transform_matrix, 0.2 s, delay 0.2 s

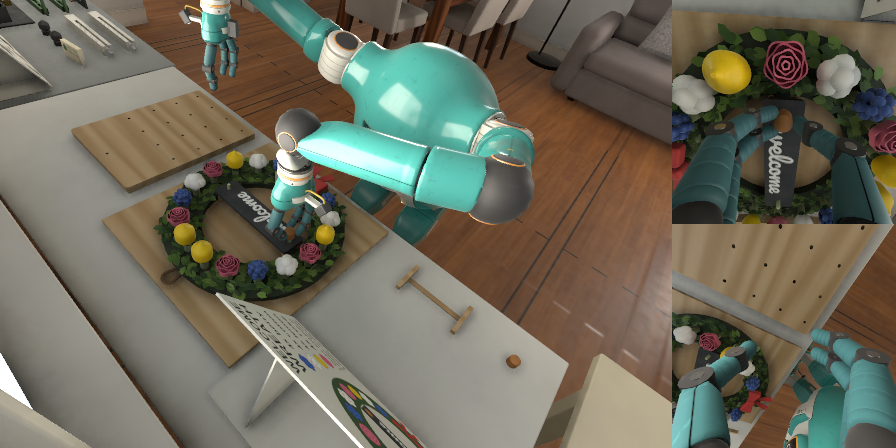R 385 -357 957, 0 1 -100, -85 -52 0, 60, tips 0 -39 145, 12 38 146, -12 38 146. L 505 34 844, -1 1 -100, 100 2 -1, 14, tips 0 17 145, 12 -14 146, -12 -13 146. Base. Camera 855 368 1413, -57 -37 -74, -68 71 16
right matrix: 0.524 -0.852 -0.001 0.385 -0.852 -0.524 0.009 -0.357 -0.008 -0.003 -1.000 0.957; gripper: 0.060; thumb: 0.000 -0.039 0.145; index: 0.012 0.038 0.146; middle: -0.012 0.038 0.146
left matrix: -0.025 1.000 -0.006 0.505 1.000 0.025 0.009 0.034 0.009 -0.006 -1.000 0.844; gripper: 0.014; thumb: 0.000 0.017 0.145; index: 0.012 -0.014 0.146; middle: -0.012 -0.013 0.146
base: 0.000 0.000 0.000

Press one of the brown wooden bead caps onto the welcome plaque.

right matrix: 0.524 -0.852 -0.002 0.386 -0.852 -0.524 0.009 -0.357 -0.008 -0.003 -1.000 0.956; middle: -0.012 0.039 0.146
left matrix: -0.024 1.000 -0.006 0.505 1.000 0.024 0.008 0.034 0.008 -0.005 -1.000 0.836; gripper: 0.000; thumb: 0.000 0.012 0.143; index: 0.012 -0.010 0.145; middle: -0.012 -0.009 0.145
